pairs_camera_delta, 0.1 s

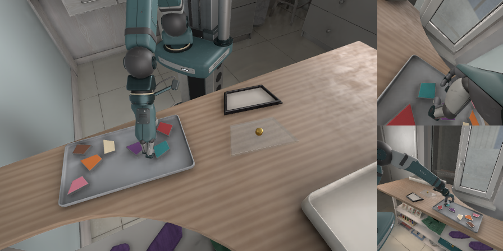R -103 63 600, 2 63 78, -2 78 -63, 19, tips 16 22 106, 17 69 107, 6 44 74. Base. Camera 530, -9 -62 -78

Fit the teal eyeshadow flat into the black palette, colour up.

position x=-2 y=+2 z=+3 rotation rx=+0.3 ry=-2.5 rz=-0.6 grip=-2 thumb thumb_x=+1 thumb_y=+2 thumb_z=+1 index index_x=+0 index_y=+2 index_z=+1 middle middle_x=+0 middle_y=+0 middle_z=+1 | base forward=+0 left=+0 turn_left=+0.0
